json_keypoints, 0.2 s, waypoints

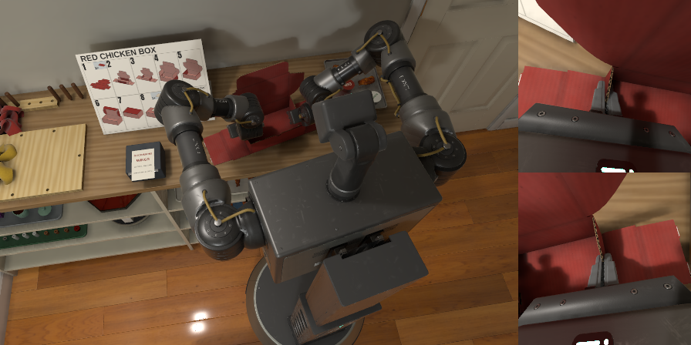R 544 -127 38, 57 3 -82, 5 -100 0, 2. L 570 85 27, 59 2 -81, 3 -100 0, 2. Base. Camera -205 249 1226, 43 -13 -90, -33 -94 -3
{"right": {"points": [475.8, -130.4, 136.0, 543.9, -116.1, 37.7, 545.0, -138.5, 37.7]}, "left": {"points": [499.5, 82.6, 124.8, 570.0, 73.4, 27.5, 569.4, 95.8, 27.5]}, "base": [0.0, 0.0, 0.000]}

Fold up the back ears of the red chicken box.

{"right": {"points": [476.2, -129.8, 135.2, 544.2, -117.0, 36.7, 545.1, -137.3, 36.8]}, "left": {"points": [497.5, 81.9, 119.1, 570.5, 61.0, 23.3, 569.0, 108.3, 23.4]}, "base": [0.3, 0.0, 0.000]}
